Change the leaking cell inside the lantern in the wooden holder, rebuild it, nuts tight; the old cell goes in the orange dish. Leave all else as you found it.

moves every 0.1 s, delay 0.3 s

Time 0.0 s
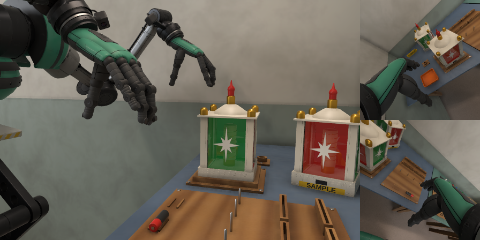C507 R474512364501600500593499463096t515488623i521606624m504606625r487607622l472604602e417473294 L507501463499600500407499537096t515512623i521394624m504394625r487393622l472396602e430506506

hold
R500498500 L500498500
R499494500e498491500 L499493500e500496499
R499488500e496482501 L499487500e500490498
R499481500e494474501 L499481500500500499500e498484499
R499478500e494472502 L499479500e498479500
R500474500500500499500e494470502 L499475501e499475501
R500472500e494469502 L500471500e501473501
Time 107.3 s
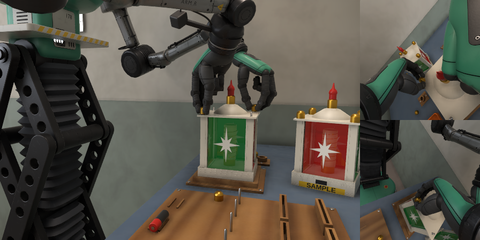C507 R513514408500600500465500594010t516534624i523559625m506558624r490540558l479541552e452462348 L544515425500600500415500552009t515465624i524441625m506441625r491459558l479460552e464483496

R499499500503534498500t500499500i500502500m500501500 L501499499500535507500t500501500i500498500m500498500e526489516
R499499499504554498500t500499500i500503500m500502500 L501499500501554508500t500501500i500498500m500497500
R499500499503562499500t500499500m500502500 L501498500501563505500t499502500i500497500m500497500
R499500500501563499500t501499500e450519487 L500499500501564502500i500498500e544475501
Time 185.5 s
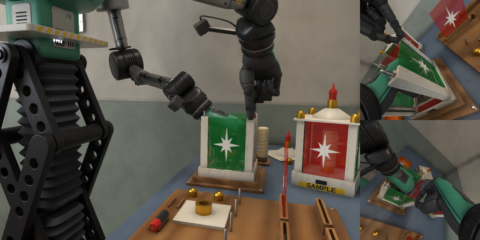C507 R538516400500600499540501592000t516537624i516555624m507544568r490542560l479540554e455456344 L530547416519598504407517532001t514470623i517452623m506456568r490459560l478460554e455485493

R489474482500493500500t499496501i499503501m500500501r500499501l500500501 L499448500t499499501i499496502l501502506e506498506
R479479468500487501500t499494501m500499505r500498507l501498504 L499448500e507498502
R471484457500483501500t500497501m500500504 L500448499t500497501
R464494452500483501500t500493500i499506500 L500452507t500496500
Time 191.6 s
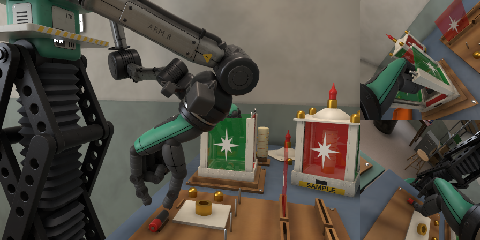C507 R490543351500600509405497532008t515530624i515563625m506543574r490540566l479539560e444458334 L527541417522597506407519532001t515465625i516442626m506456574r490460566l478461559e453485496

L501505500
L501504499
L500504500
L500504500
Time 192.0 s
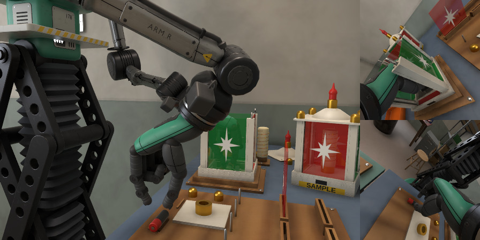C507 R490543351500600509405497532008t515530624i515563625m506543574r490540566l479539560e444458333 L527547418522597506407519532001t515465625i516442626m506456574r490460566l478461559e452486495

Lt501502500
Lt501503500
hold
Lt502504501
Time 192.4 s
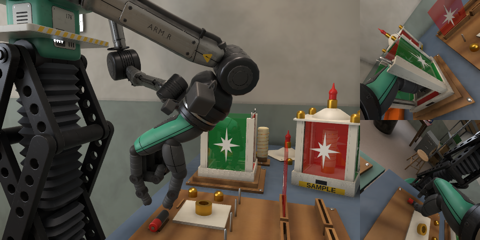C507 R490543351500600509405497532008t515530624i515563625m506543574r490540566l479539560e444458334 L528548417522597506407519532000t514462624i516442626m506456574r490460566l478461559e452486494

Lt502505502
hold
Lt502505502
L500501500
L501501500t502506502
L502500499
L503499499500500499500
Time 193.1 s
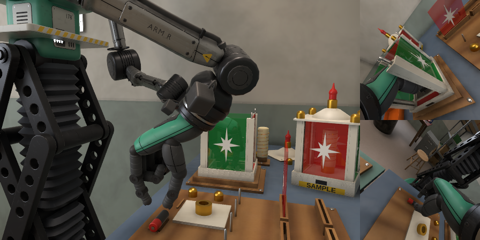C507 R490543351500600509405497532008t515530624i515563625m506543574r490540566l479539560e444458334 L528548417522597506407519532000t514463624i516442626m506456574r490460566l478461559e452486494

L503499499
L503499498500500498500
L503498498499500498500t502501500
L504498497499500497500t503499500
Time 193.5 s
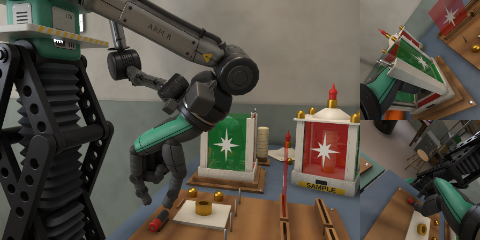C507 R490543351500600509405497532008t515530624i515563625m506543574r490540566l479539560e444458334 L529548417523597506407520532002t515467625i516442626m506456574r490460566l478461559e453486494

L504498498499500497500t503497499
L504499497499500496500t502496499
L504500498499500496500t502496499
L503500498499500497500t501497499
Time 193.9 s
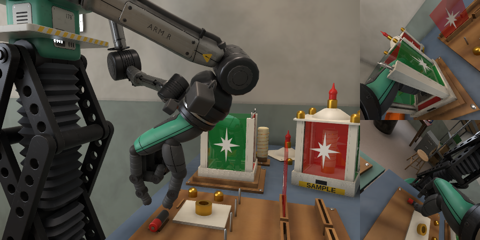C507 R490543351500600509405497532008t515530624i515563625m506543574r490540566l479539560e444458334 L530547416526596505408523532005t515469626i516442626m506456574r490460566l478461559e453486494

L502498499499500498500t499498500
L501498499
L501497500500500500500t499498500
L499496501501500503500
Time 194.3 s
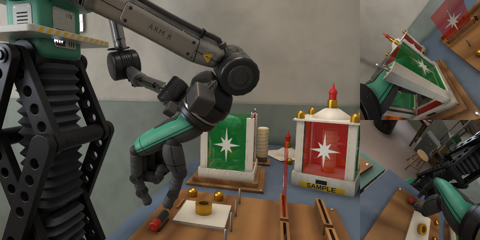C507 R490543351500600509405497532008t515530624i515563625m506543574r490540566l479539560e444458334 L531547415530595504409527532002t516466625i516442626m506456574r490460566l478461559e453486493

L498496502502500505500
L498498502501500504500
L499499501
hold
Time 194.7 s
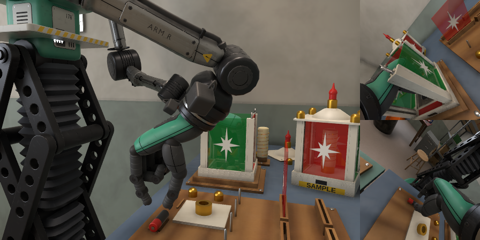C507 R490543351500600509405497532008t515530624i515563625m506543574r490540566l479539560e444458334 L531545415528596504409525532000t515464625i516442626m506456574r490460566l478461559e453486493

hold
L500500500503503502500t500502500i500499500
L500501500505506504500t500504500i500496500
L500501500507508505500
L499502500508509506500
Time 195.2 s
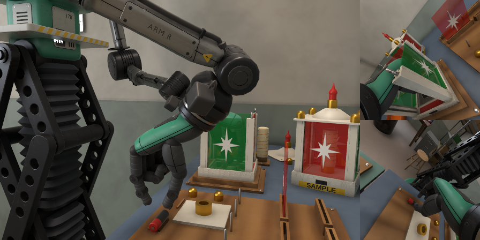C507 R490543351500600509405497532008t515530624i515563625m506543574r490540566l479539560e444458334 L531545416526596505408523532000t515464625i516442626m506456574r490460566l478461559e453486493

L499501499507509506500
L499502500506508505500
L500504500504505503500
L500507500
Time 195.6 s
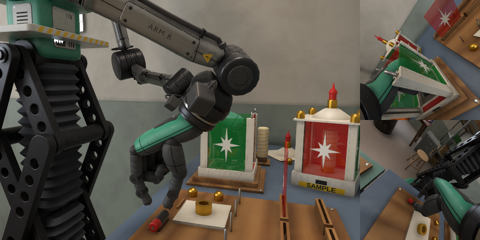C507 R490543351500600509405497532008t515530624i515563625m506543574r490540566l479539560e444458334 L530546416521597511411514543005t515468625i516438626m506456574r490460566l478461559e457485494

L500508500
L500508500
L500507500
L500507500t500501500
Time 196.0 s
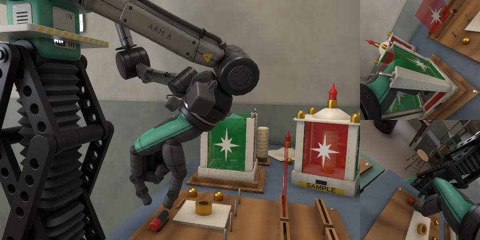C507 R490543351500600509405497532008t515530624i515563625m506543574r490540566l479539560e444458334 L530548416517597516414507550006t515468625i516438626m506456574r490460566l478461559e460484494

L499507500i500500499
L499506500t500504500
Lt501505501
L499503501t501504501i500502500
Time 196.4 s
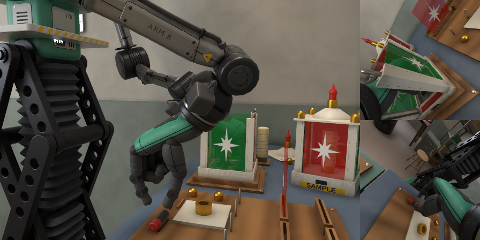C507 R490543351500600509405497532008t515530624i515563625m506543574r490540566l479539560e444458334 L530550416517597516414507550003t515466624i516438626m506456574r490460566l478461559e460484493

Li500503500
Lt501503501i500504500
Lt502500500i500502499
Lt502494498i501507497m500500498r500500499l500500499
Lt502487496i502513495m500500497r500500497l501500497
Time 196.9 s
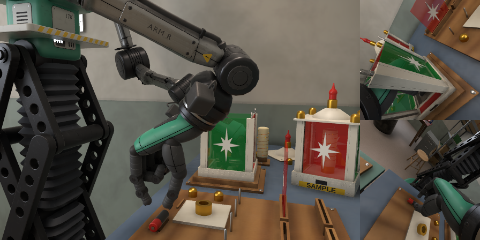C507 R490543351500600509405497532008t515530624i515563625m506543574r490540566l479539560e444458334 L530551416517597516414507550003t514465623i516439625m506456574r490460566l478461559e460484492

Lt503486496i503516495m500500497
Lm500500497r500500497l501499497
Lm500500497r500500497l501499498
Li502515494m500500497l501499498
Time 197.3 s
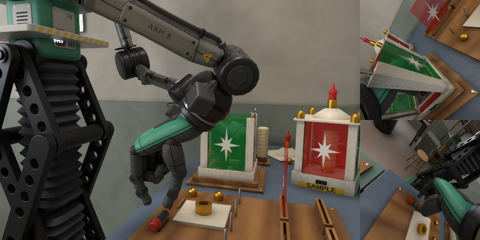C507 R490543351500600509405497532008t515530624i515563625m506543574r490540566l479539560e444458334 L530552416517597516414507550001t514464623i516440625m507456572r490460565l479461558e460485492

L499501500m500500497r500500497l500500498
L499500500
L499498500m500500497r500499497l500500498
L499496500
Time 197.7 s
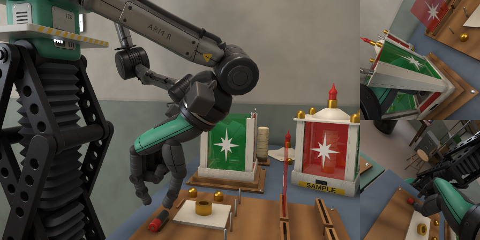C507 R490543351500600509405497532008t515530624i515563625m506543574r490540566l479539560e444458334 L530551416517597516414507550001t514464623i517441625m507456569r490460561l479460555e460485493

L499494500t502489496i502512495m500500497r500499498l500499498e503498504
L500493500t501494498i500507498m500500497
L501491501t501495499i500505499m500499498r499499499l500499499
L500491501
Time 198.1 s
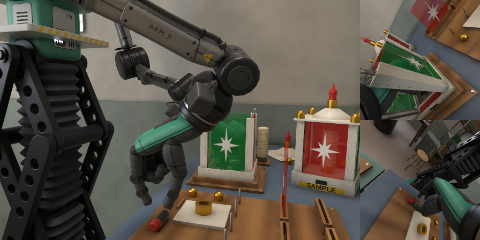C507 R490543351500600509405497532008t515530624i515563625m506543574r490540566l479539560e444458334 L530551416517597516414507550001t514464623i516441625m507456565r490459558l479460553e460485493

L500491500i501506498r500498499
L500494499t501493498i501508498m500500501r500499500
L500497500
hold
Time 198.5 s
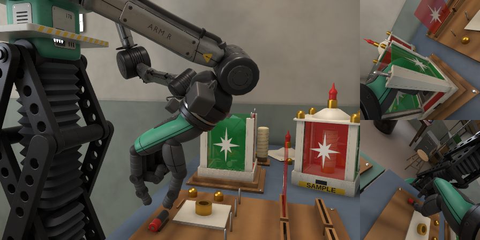C507 R490543351500600509405497532008t515530624i515563625m506543574r490540566l479539560e444457334 L530548416517597516414507550003t514465624i516440625m507455563r490458557l478459551e461484494

hold
hold
R501501500
R501503501
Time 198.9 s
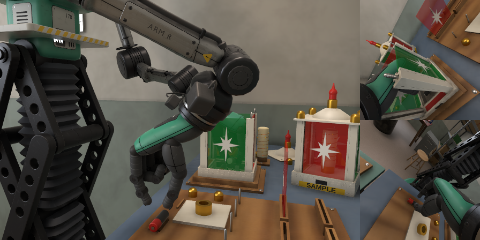C507 R490543351500600509405497532008t515530624i515563625m506543574r490540566l479539560e444458334 L530546416517597516414507550002t514465624i516440626m507455563r490457557l478459551e461484494

R502504502500500499500
R501505502
R501506500
R500506500
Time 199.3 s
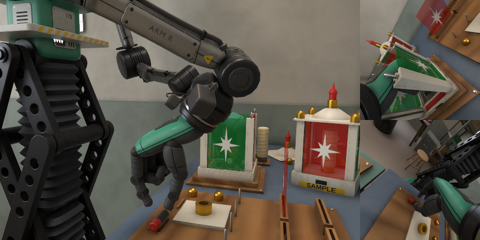C507 R491544351500600509405497532008t515530624i515563625m506543574r490540566l479539560e444458334 L530546416517597516414507550002t514465624i516440626m507455563r490457557l478459551e461484494

R500506500
R500506500
R500506500
R500506500
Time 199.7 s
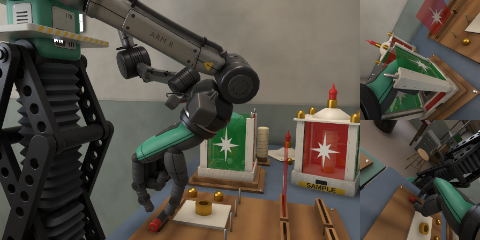C507 R491546352501600509405498532008t515530624i515563625m506543574r490540566l479539560e445459336 L530546416517597516414507550002t514465624i516440626m507455563r490457557l478459551e461484494

R500506500
R500505500
R500505500
R500506500
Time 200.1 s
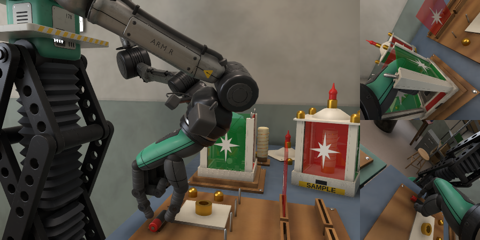C507 R491549352501600509405498532008t515530624i515563625m506543574r490540566l479539560e446459337 L530546416517597516414507550002t514465624i516440626m507455563r490457557l478459551e461484494

R500506500
R500500500
Lt500493498
Rt500500501
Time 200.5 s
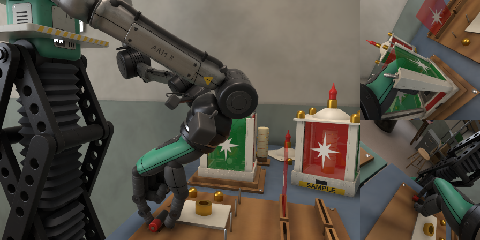C507 R491551352501600509405498532008t515531624i515564625m506543574r490540566l479539560e447460339 L530546416517597516414507550002t514465624i516440626m507455563r490457557l478459551e461484494

hold
hold
hold
Rt500501500i500499500 L500499500
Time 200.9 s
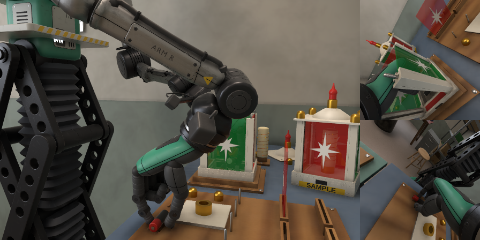C507 R491551352501600509405498532007t515531624i515564625m506543574r490540566l479539560e447460339 L530546416517597516414507550002t514465624i516440626m507455563r490457557l478459551e461484494

R500501500t500505500i501495500 L500496500
R500502500 L499491500t500494499i501506498m500500501l500500501
Rt500506500i500499500 L499484500t500495499r500500501
Rt500507499 L498477501m500501502
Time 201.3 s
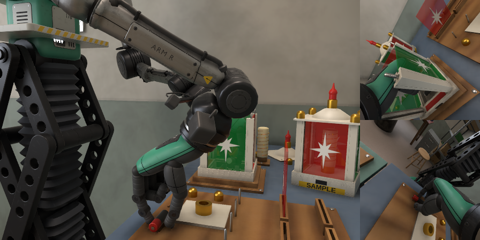C507 R491551352501600509405498532007t515531625i515563626m506543574r490540566l479539560e447460339 L530546416517597516414507550002t514465624i516440626m507455563r490457557l478459551e461484494

Rt500507499 L499466501i501505498r500501501l501500501
Rt500506499 L500456500r500501501
Rt501502499i501496499 L500448499t501494498
Rt501505498i501491498m500500499r500500499l500500499 L500446500t501493498i501506499
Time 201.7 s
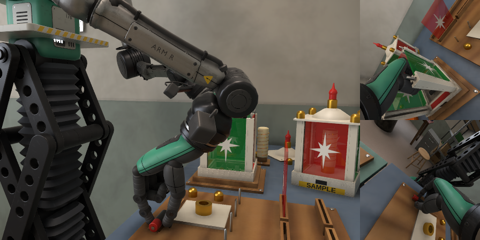C507 R491551352501600509405498532002t515536625i515563626m506543574r490540566l479539560e447460339 L529539416517597516414507550002t513466624i516441625m507456565r490457557l478459552e461484496

Rt502510496i502487496m500500497r500500497l501500497 L500446504t502492497i501508498m500499499r500499499e512496502
R499502500t502512496i502486496 L501449510t501491497i501509497m500499498l500500499
Rm500500497r500500497l501501497 L502463530t501490497i501510497r500499498
Rm500500497r500500497l501500498 L502479550t502489497i502511496
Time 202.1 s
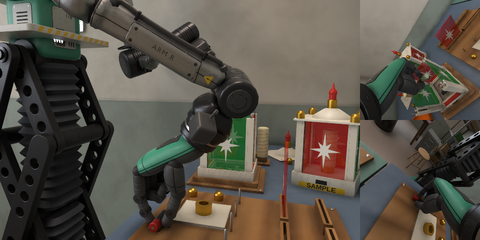C507 R491551352501600509405498532001t515537624i515562626m506543574r490540566l478539559e447460339 L529518416517597515414507550002t513465624i516440625m507456565r490458558l479459553e462483497

Ri502488496m500500497r500500497l500500498 L502495563m500500499l500499499
Rm500500497r500500497l500500498 L502505565501499501500
L502521559504496502500
Rt501512496m500500497r500501497l500501498 L501536549507493503500
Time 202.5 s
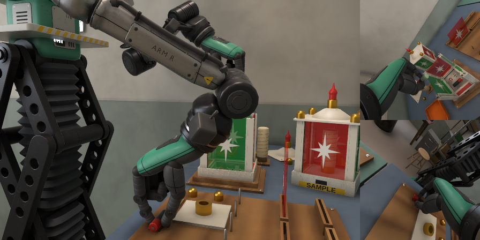C507 R491551352501600509405498532000t515537624i516561626m506544570r490540562l479540555e447460339 L530505430517597515414507550002t513465624i516441625m507455564r490457557l478459552e464480506

L500550537509490505500
Rm500500497l500501498 L499558527510488506500t502490497i501509497e494505494
Rm500500497r500501498 L499557517509490505500t502489497i501510497
L500551511507493503500
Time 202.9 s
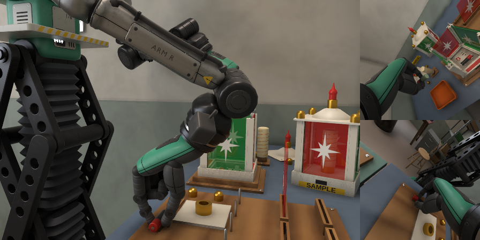C507 R491551352501600509405498532000t515537624i516561626m506544566r490540558l479540553e447460339 L531515454513597522411502545002t513465624i517441625m507455563r490457556l478458551e457473524

L500543505
Rm500501499r499502499l500501499 L500537502
L500527500
L500518500500500500500
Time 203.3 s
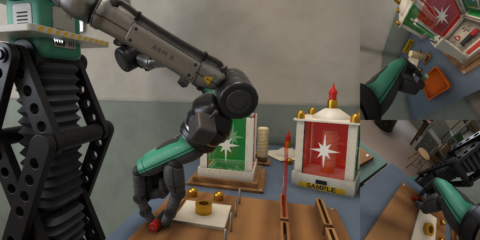C507 R491551352501600509405498532000t515537624i516561626m507544563r490541556l478541551e447460339 L530537461503594534406491533001t513464624i516440625m507455563r490457556l478458551e455476521

L500509500
Lt502493498i500508498
Lt502496499i500505499m500500501l500501501
Lm500500502r500500501
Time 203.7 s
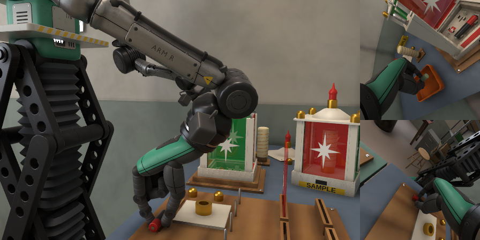C507 R491551352501600509405498532001t515537624i516561626m507545562r490543556l478542551e447460339 L530547461503594534406491532001t513464624i516440625m507455563r490457556l478458551e453478517

Lm500501503r500501502l501501502
L500502499
L500504499
L501505499
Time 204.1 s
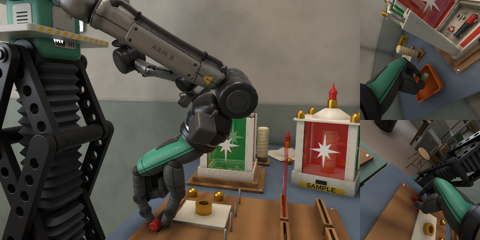C507 R491551352501600509405498532001t515537624i516561626m507545562r490543556l478542551e447460339 L530548461503594534406492533002t514465624i515439626m507455564r490457557l478459552e453478517

L501505500
L500505500
L500505500
L500506500
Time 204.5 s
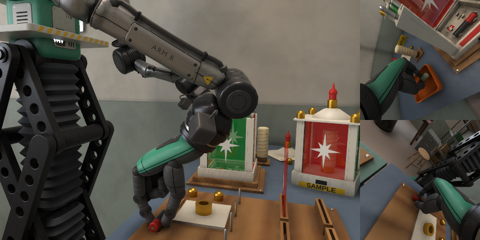C507 R491551352501600509405498532001t515537624i516561626m507545562r490543556l478542551e447460339 L530549461503594534406491532002t514465624i515440626m507456566r490458558l479459553e453479516

L500505499
L500505499
L500505500t500496499i501506498m499500501r500500501l500500501
L500505500
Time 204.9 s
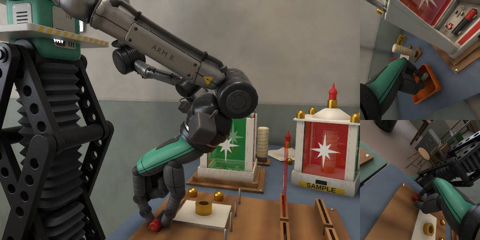C507 R491551352501600509405498532001t515537624i516561626m507545562r490543556l478542551e447460339 L530552461503594534406491533002t514465624i515440626m507456566r490458558l479459553e453479516

L500505500
R500500500 L500500500t500495498
Lt500493498
Lm500500499r500500499l500500499
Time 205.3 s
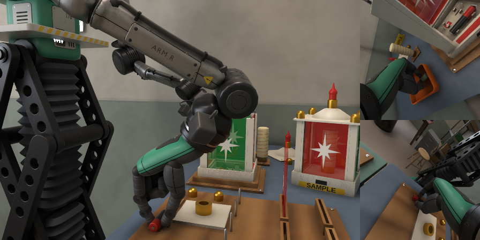C507 R491551352501600509405498532001t515537624i516561626m507545562r490543556l478542551e447460339 L530553461503594534406492533002t514466624i516441625m506456567r490458559l478459554e453479515

hold
hold
hold
Lt501495498i501504499
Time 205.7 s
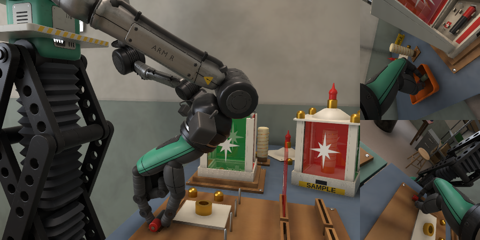C507 R491551352501600509405498532001t515537624i516561626m507545562r490543556l478542551e447460339 L530553461503594534406492533002t513466624i516441625m506456566r490458559l478459553e453479515

Le493504494
Lm500500501l501500501e484508486
Lr500500501e477511480
Lt501493498i501506498e476510476
Lt501492498i501507498m500499499r500500499l500500499e477509475
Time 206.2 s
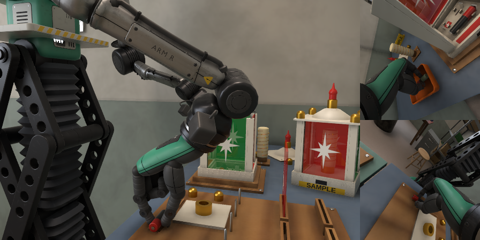C507 R491551352501600509405498532001t515537624i516561626m507545562r490543556l478542551e447460339 L530553461503594534406492533002t514465624i516440625m506456566r490458559l478459553e452480514

Lt501491498i501508498m500499498r499499498
Lt501492498i500507498m500499497l500499498
Lt501491497i501508497r500499498
Lt501495499i500505499
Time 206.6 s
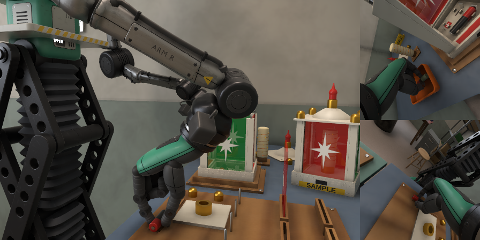C507 R491551352501600509405498532001t515537624i516561626m507545562r490543556l478542551e447460339 L530553461503594534406491533002t514465624i516440625m506456566r490458559l479459554e443484506

Li501504499m500501501r500500501
Lt501496499l501501501
R500499500 L500500501t500498499i500501499m500500501r500500501l500500501
R500498500 L500500501501500500500t500500499i500500499m500499499r500500499l500499500
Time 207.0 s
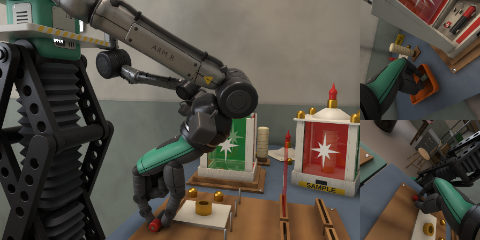C507 R491551352501600509405498532001t515537624i516561626m507545562r490543556l478542551e447460339 L530553461503594534406492533002t513465624i516440625m506455564r490457557l478458552e442484504

R500496500 Lt500501500i500499500l500499499
R500493500 Lt500502500i500498500
R500484500 L500494500
R500474500500501500500 L500486500t500501500i499498500
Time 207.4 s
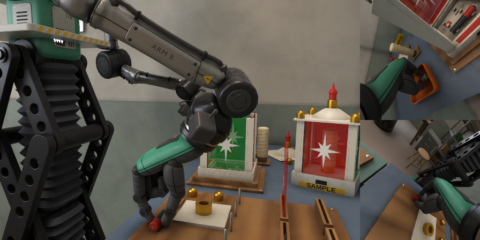C507 R491551352501600509405498532001t515537624i516561626m507545562r490543556l478542551e446460339 L530553461503594534406491533003t513466624i516439625m506455564r490457558l478458552e442484505

R500466499500508501500t502512496 L500475500t501501500m500500502r500500502l500502502
R500463500499517501500 L500466500t501502500i499499500m500503504l500501502
R500468500498527502500 L505460500498505501500i500499500m500501504r500502506l501502505
R500474500498533502500 L513459500496511503500m500502505r500501504l500500504
